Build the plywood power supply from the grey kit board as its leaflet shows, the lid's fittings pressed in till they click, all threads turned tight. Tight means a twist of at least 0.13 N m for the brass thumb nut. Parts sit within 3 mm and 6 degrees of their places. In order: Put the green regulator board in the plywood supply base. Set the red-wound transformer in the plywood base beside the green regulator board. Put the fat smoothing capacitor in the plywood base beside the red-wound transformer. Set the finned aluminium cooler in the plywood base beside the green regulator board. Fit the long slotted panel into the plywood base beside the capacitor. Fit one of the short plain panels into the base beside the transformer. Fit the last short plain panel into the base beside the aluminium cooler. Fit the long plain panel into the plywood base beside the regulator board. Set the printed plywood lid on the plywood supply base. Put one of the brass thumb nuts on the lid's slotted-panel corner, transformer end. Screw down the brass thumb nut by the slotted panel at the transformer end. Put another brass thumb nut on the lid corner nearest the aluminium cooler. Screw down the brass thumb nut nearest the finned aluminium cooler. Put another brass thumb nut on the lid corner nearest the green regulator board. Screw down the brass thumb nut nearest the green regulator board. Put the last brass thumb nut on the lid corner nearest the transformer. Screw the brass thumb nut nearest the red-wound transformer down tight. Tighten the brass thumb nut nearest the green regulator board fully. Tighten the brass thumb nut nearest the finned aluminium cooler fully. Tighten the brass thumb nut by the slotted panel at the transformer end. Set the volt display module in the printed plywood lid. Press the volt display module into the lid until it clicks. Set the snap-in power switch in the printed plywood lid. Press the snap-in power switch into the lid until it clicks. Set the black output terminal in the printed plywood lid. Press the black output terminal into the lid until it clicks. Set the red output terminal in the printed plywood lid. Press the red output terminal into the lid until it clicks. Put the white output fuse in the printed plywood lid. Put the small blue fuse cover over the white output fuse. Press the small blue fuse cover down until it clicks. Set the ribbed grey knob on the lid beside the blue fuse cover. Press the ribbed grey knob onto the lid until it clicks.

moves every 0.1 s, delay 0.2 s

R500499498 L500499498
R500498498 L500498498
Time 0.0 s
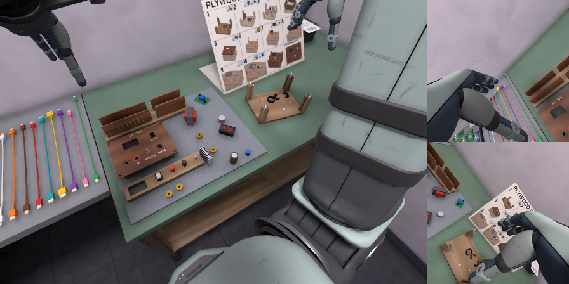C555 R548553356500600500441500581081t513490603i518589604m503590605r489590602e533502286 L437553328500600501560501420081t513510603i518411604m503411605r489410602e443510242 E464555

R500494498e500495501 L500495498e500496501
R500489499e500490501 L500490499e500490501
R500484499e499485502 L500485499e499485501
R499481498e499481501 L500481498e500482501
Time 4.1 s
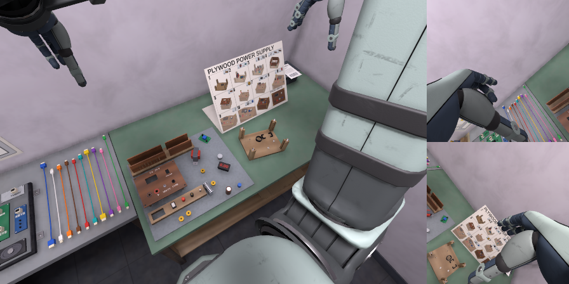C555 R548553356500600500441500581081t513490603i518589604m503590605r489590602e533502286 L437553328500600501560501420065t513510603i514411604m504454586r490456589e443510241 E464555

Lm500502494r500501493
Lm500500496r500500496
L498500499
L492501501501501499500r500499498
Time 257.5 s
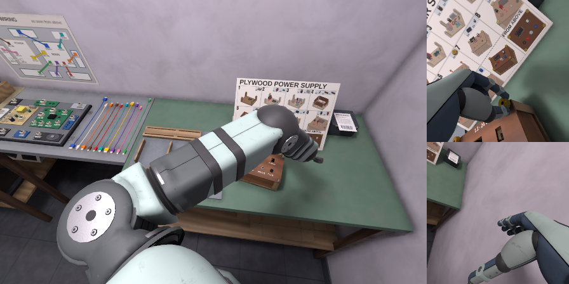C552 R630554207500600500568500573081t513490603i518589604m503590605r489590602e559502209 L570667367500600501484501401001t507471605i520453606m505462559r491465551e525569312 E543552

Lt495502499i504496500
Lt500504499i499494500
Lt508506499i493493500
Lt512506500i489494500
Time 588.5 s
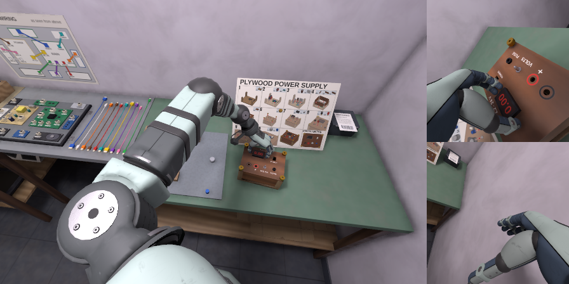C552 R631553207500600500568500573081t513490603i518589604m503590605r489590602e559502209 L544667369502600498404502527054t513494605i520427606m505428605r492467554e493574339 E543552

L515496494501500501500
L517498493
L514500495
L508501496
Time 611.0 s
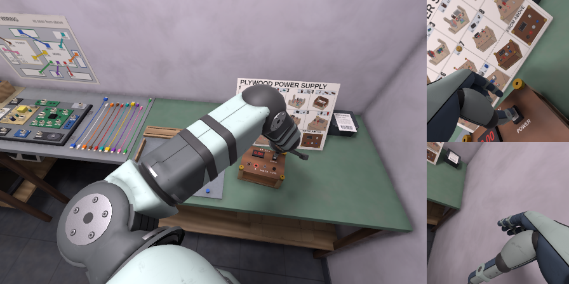C552 R631554208500600501568500573081t513490603i518589604m503590605r489590602e560503211 L562666371502600500473500404014t512479604i512440606m506464562r492466555e521564320 E543552

L497513497
L498507499
L497499500t502512501
L494489499
L484483498501501500500t501507500
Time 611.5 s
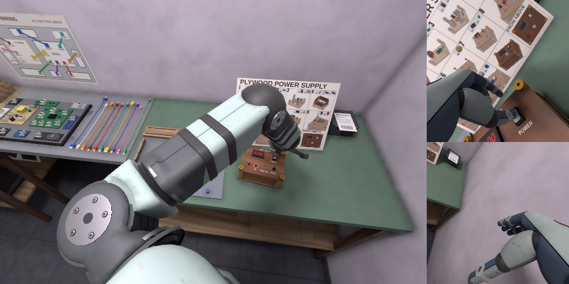C552 R631554207500600500568500573081t513490603i518589604m503590605r489590602e559503209 L562665371501600499473499404018t513482605i512440606m506464562r492466555e520563319 E543552

L469484496501503500500t499495499
L454491493501504500500t498491499
L443497493500505500500t498491499
L439500492500506500500
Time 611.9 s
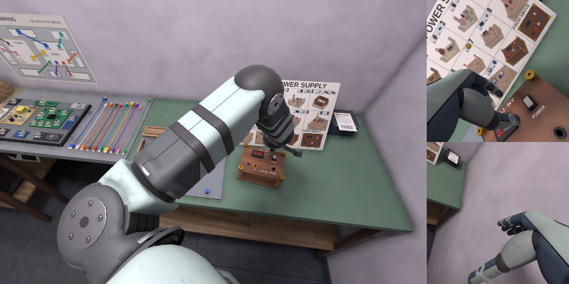C552 R630553207500600500568500573081t513490603i518589604m503590605r489590602e559502209 L552660369500600499470500404024t514488605i512440606m506464562r492466555e516555319 E543552

L441501492500506500500
L441500492500505500500
L439500491499505500500
L439499491499506500500
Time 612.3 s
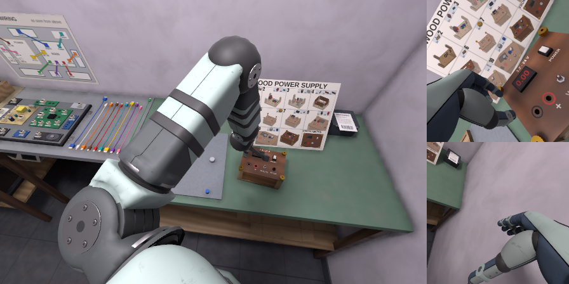C552 R631553207500600500568500573081t513490603i518589604m503590605r489590602e559502209 L528660365500600500463500407017t512482605i512440606m506464562r492466555e506546325 E543552

L441500491500506500500
L441500492500505500500
L439500492500505500500
L439500491500506499500
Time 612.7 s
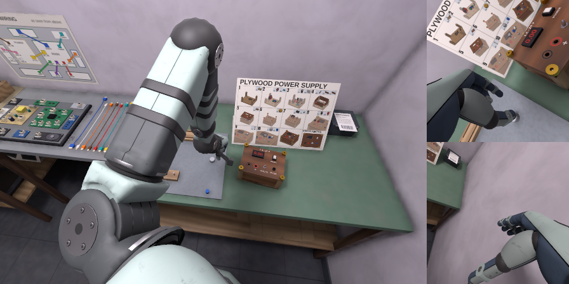C552 R631553207500600500568500573081t513490603i518589604m503590605r489590602e559502209 L503660361500600500456500410017t512481605i512440606m506464562r492466555e491543332 E543552

L440500491500506499500
L442500492500506500500
L440500491500506500500
L442499491500506500500
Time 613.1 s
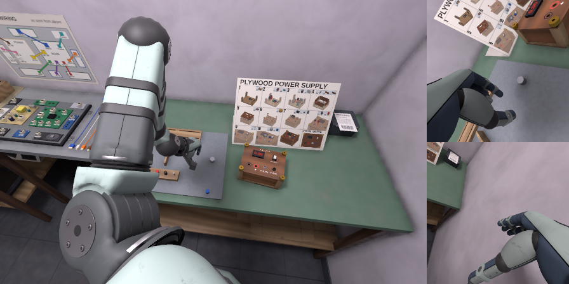C552 R631553207500600500568500573081t513490603i518589604m503590605r489590602e560502209 L478660357501600500449500414017t512481605i512440606m506464562r492466555e468545339 E543552

L446500492500506500500
L458500494500504500500
L473500495500502500500
L487499497
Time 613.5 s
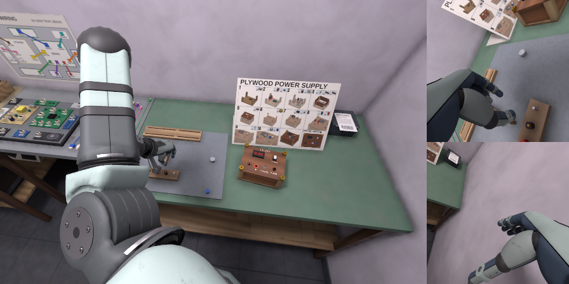C552 R631553207500600500568500573081t513490603i518589604m503590605r489590602e560503209 L454660354500600499442500418017t512481605i512440606m506464562r492466555e449549339 E543552

hold
hold
L500500499
hold
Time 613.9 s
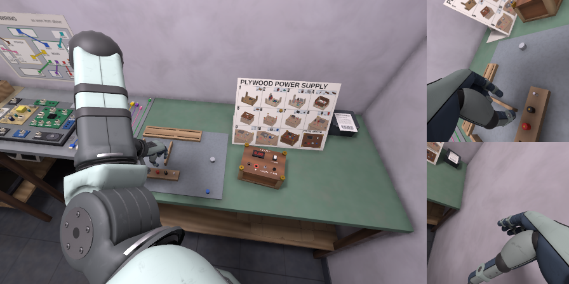C552 R631553207500600500568500573081t513490603i518589604m503590605r489590602e560503209 L449660353500600499441500419017t512481605i512440606m506464562r492466555e445550338 E543552

L499502499t500497500i500503500
L500507499i500506499
L500516498501501500500t500499500i500502500
L500530497t500499500
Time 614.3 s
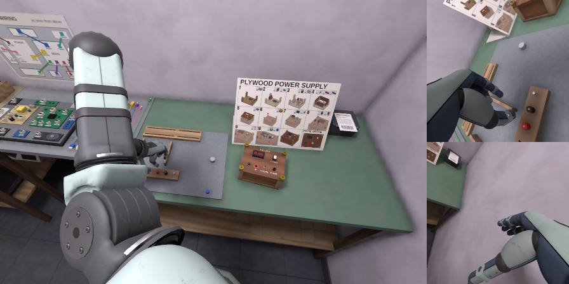C552 R631553207500600500568500573081t513490603i518589604m503590605r489590602e560503209 L449661353500600499442500419015t512480605i512441606m506464562r492466555e444551338 E543552

L500537498t500499500i500499500
L500536499
L500527499
L500517498
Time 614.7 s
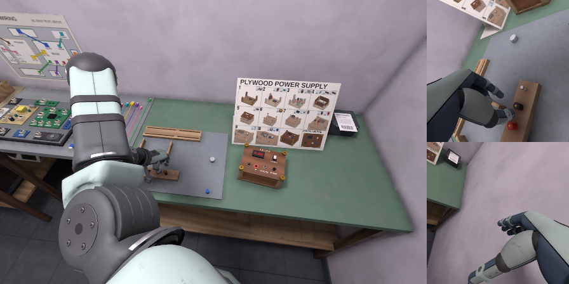C552 R631553207500600500568500573081t513490603i518589604m503590605r489590602e560503209 L449674353500600500441500419013t513479605i513443606m506464562r492466555e438560338 E543552

L500508498
hold
L500500499
hold
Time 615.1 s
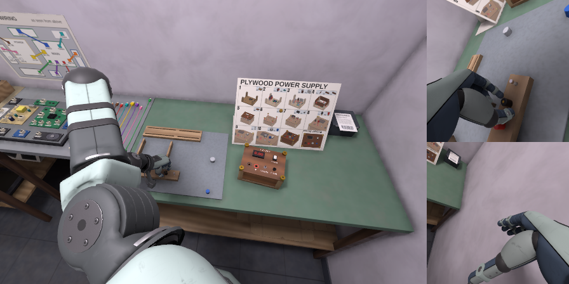C552 R631553207500600500568500573081t513490603i518589604m503590605r489590602e560503209 L449681352500600500441500419013t513479605i513443605m506464562r492466555e433568337 E543552

hold
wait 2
L502499498
L502499497
hold
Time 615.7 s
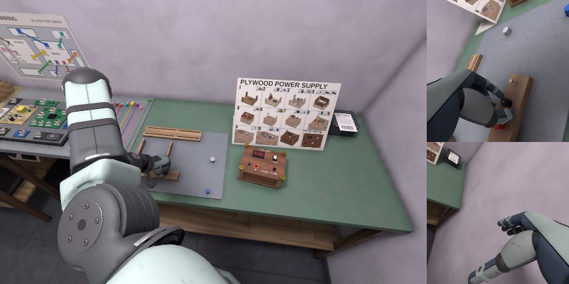C552 R631553207500600500568500573081t513490603i518589604m503590605r489590602e560503209 L449681352500600500441500419012t513479605i513443605m506464562r492466555e432568337 E543552

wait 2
Lt500497500i500503500
Lt500495500i500505500
Lt500495500i500505500
Lt500495500i501505500
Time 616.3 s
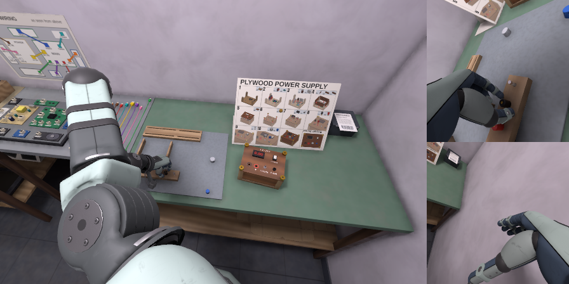C552 R631553207500600500568500573081t513490603i518589604m503590605r489590602e560503209 L450681352500600500441500419011t513477605i513444605m506464562r492466555e433568337 E543552

Lt500495500i501505500
Lt500495500i501505500
Lt500498499i500502499
Lt501493497i501507497m500500499r500500499
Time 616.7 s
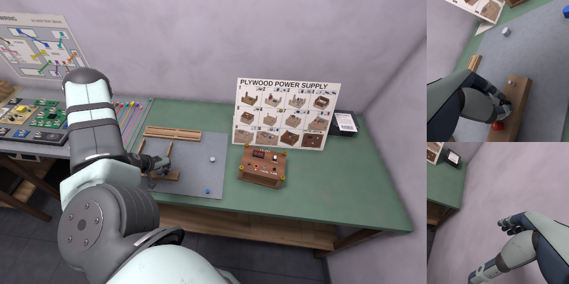C552 R631553207500600500568500573081t513490603i518589604m503590605r489590602e560503209 L450681352500600500441500419003t513472605i513449606m506464562r492466555e433568337 E543552

Lt501488495i502512495m500500497r500500497
Lt501486495i502514495
L500499499m500500497
L500497499m500500497r500500498
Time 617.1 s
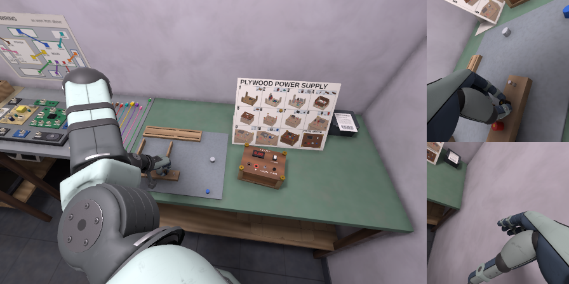C552 R631553207500600500568500573081t513490603i518589604m503590605r489590602e560503209 L450681352500600500441500419001t513471604i514451605m506463560r492466553e433568337 E543552

L500492499r500500498
L500485499t501491497i502509496m500500497r500500498
L500475498t501495499i501505499r500500498
L500462498m500500497
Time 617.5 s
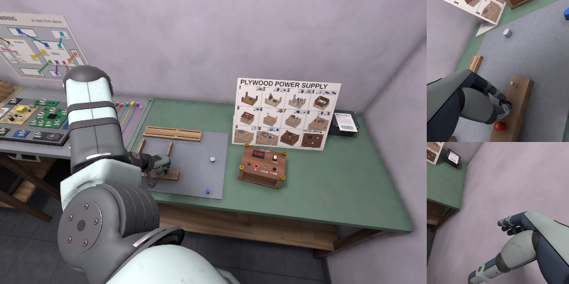C552 R631553207500600500568500573081t513490603i518589604m503590605r489590602e560503209 L450679352500600500441500419001t513471604i513451605m506463557r492466551e433567337 E543552

L505456499m500499498r500499499
L516458500t501494498i501507497
L530469500t501492498i501508497r499499499
L545483500t501494498i501506498
